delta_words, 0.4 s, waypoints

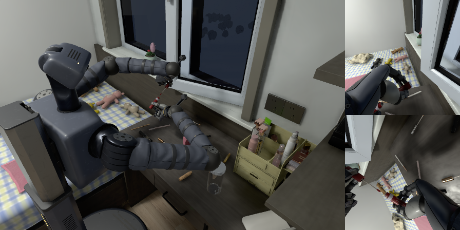R -103 689 1075, -78 -8 62, 23 89 40, 11, tips 15 31 124, 24 58 125, 7 58 125, -10 43 56, -22 42 51. L -26 611 1177, 23 88 41, 78 8 -62, 12, tips 15 -31 125, 24 -59 126, 6 -59 125, -10 -43 56, -22 -42 51. Base. Camera 880, 0 57 82, 100 0 0

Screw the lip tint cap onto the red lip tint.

R right 1 tipaway 0 close 11t502516495i498491497m499493497r500500500l501499501 L left 1 down 3 near 3 tipaway 0 close 12t502482494i498508497m500508497r500501501l501501501 B500500500
